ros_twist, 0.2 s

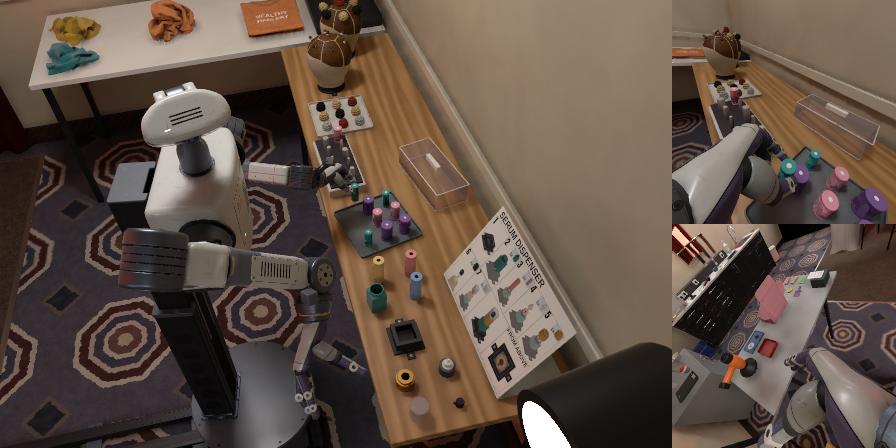R 344 -495 433, 61 -60 -51, -79 -46 -41, 96, tips 15 -12 123, 21 106 124, 4 106 125, -13 107 122, -28 104 102. L 411 366 131, 68 -10 -73, -14 -99 0, 9, tips 15 -30 124, 16 -64 125, 7 -45 63, -10 -42 57, -22 -41 51. Base. Camera 375 -999 1439, -1 68 -74, 100 -3 -5

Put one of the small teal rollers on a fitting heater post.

right_twist: {linear: {x: 0.000, y: 0.000, z: 0.000}, angular: {x: 0.00, y: 0.00, z: 0.00}}
right_gripper: {position: 0.096}
right_thumb: {thumb_x: 0.000, thumb_y: 0.000, thumb_z: 0.000}
right_index: {index_x: 0.000, index_y: 0.000, index_z: 0.000}
right_middle: {middle_x: 0.000, middle_y: 0.000, middle_z: 0.000}
right_ring: {ring_x: 0.000, ring_y: 0.000, ring_z: 0.000}
right_little: {little_x: 0.000, little_y: 0.000, little_z: 0.000}
left_twist: {linear: {x: -0.023, y: 0.218, z: 0.065}, angular: {x: 0.01, y: 0.00, z: 0.48}}
left_gripper: {position: 0.000}
left_thumb: {thumb_x: 0.000, thumb_y: 0.000, thumb_z: 0.000}
left_index: {index_x: 0.000, index_y: 0.005, index_z: 0.001}
left_middle: {middle_x: 0.000, middle_y: 0.000, middle_z: 0.000}
left_ring: {ring_x: 0.000, ring_y: 0.000, ring_z: 0.000}
left_little: {little_x: 0.000, little_y: 0.000, little_z: 0.000}
cmd_vel: {linear: {x: 0.000, y: 0.000}, angular: {z: 0.00}}
